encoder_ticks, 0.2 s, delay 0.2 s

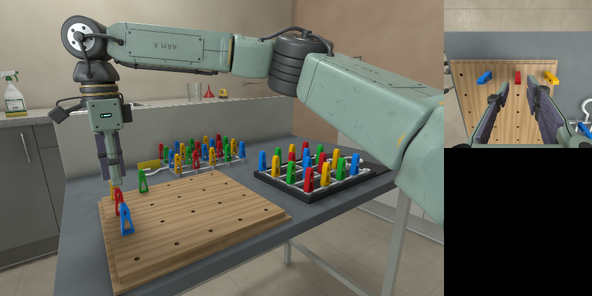R joints -1 109 -85 84 -72 97 -26, 620 392 111, 0 0 -100, 92 39 0, 33. Torso joints 545. Camera 146 228 281, 96 -11 -27, -13 -99 -4
2041,3287,1084,3006,1231,3151,1751,33,545

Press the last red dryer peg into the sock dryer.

2046,3277,1077,3017,1223,3139,1755,33,545
